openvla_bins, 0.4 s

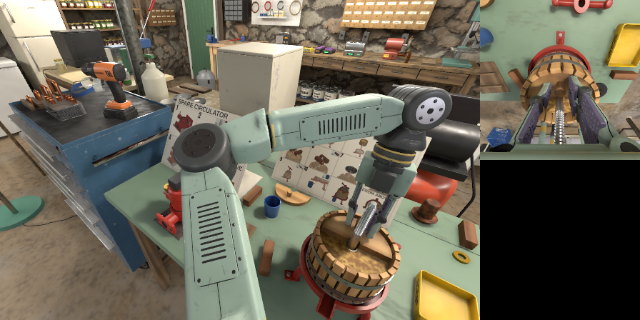R 263 132 455, -12 90 42, 82 33 -47, 31. Base. Camera 564, 0 -82 -58

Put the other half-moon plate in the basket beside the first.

127 115 123 129 129 127 66 128 128 128
